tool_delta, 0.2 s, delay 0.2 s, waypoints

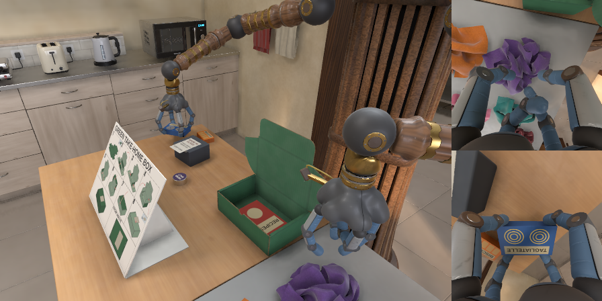R -246 618 1291, 0 100 0, -42 0 91, 104, tips 0 -63 179, 61 -2 178, -2 60 178, -60 2 179. L 243 505 444, 2 100 0, 6 0 100, 0, tips 0 45 179, 45 0 179, 0 25 114, -5 0 175. Base. Camera 1487, -1 50 87, 100 1 0

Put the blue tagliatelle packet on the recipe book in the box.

R517362421500500476485t500511498i484508497m507485497r516492497 L499500500500500500501t500501501i501500500m501500500r500499500 B500500500
